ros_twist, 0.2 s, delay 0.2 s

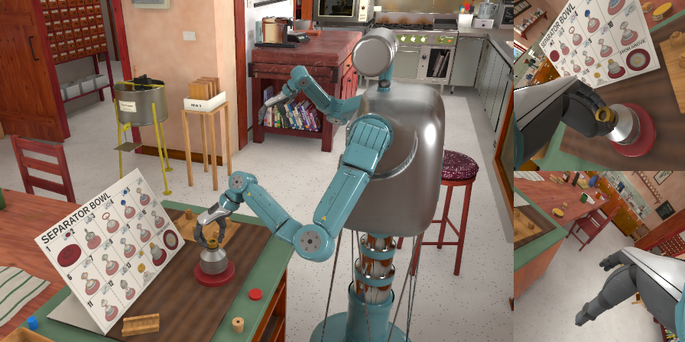R 486 -219 1130, 0 0 -100, 100 0 0, 96, tips 15 -12 123, 21 106 124, 4 106 125. L 469 374 940, -1 1 -100, -81 -59 0, 30, tips 16 -21 124, 21 -66 126, 4 -66 126. Base. Camera -87 1302 1697, 36 -83 -44, -92 -39 -1

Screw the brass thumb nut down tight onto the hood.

right_twist: {linear: {x: 0.000, y: 0.000, z: 0.000}, angular: {x: 0.00, y: 0.00, z: 0.00}}
right_gripper: {position: 0.096}
right_thumb: {thumb_x: 0.000, thumb_y: 0.000, thumb_z: 0.000}
right_index: {index_x: 0.000, index_y: 0.000, index_z: 0.000}
right_middle: {middle_x: 0.000, middle_y: 0.000, middle_z: 0.000}
left_twist: {linear: {x: -0.006, y: -0.007, z: -0.001}, angular: {x: -0.03, y: 0.00, z: -1.91}}
left_gripper: {position: 0.013}
left_thumb: {thumb_x: 0.000, thumb_y: 0.000, thumb_z: 0.000}
left_index: {index_x: 0.003, index_y: 0.008, index_z: -0.003}
left_middle: {middle_x: 0.000, middle_y: 0.008, middle_z: -0.005}
cmd_vel: {linear: {x: 0.000, y: 0.000}, angular: {z: 0.00}}
